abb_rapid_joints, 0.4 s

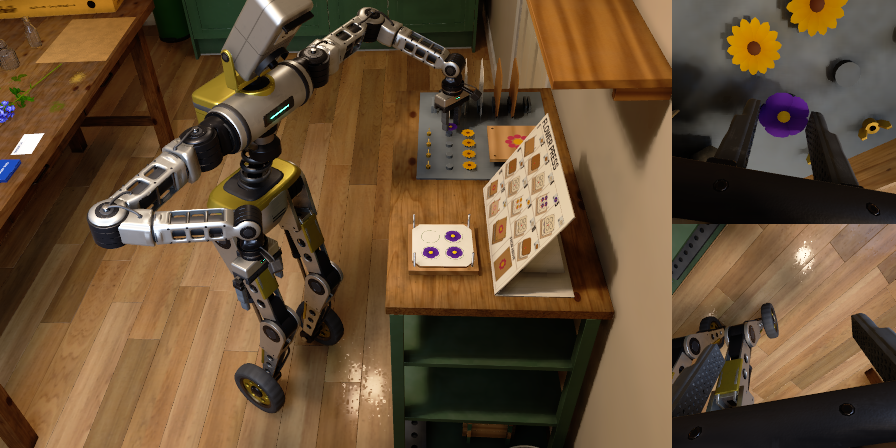R joints 92 89 -99 131 -95 84 -137, 300 -340 125, 0 0 -100, 0 -100 0, 110. L joints 81 96 -102 87 93 -69 -26, 299 587 50, 0 0 -100, -27 -96 0, 40. Torso joints 462. Base. Camera 1127 -1038 1253, -48 57 -67, 81 58 -8
T_ROB_R: MoveAbsJ [91.9,88.9,-99.2,131.3,-94.8,84.4,-137.4], vmax, fine, tool0;
T_ROB_R: g_MoveTo 110.0;
T_ROB_L: MoveAbsJ [80.8,96.1,-102.3,86.6,92.6,-68.7,-26.0], vmax, fine, tool0;
T_ROB_L: g_MoveTo 40.4;
Set_torso [461.6];
Set_base [0.0,0.0,0.0];

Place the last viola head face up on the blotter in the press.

T_ROB_L: MoveAbsJ [82.7,95.2,-95.0,98.8,88.9,-77.7,-12.1], vmax, fine, tool0;
T_ROB_L: g_MoveTo 39.2;
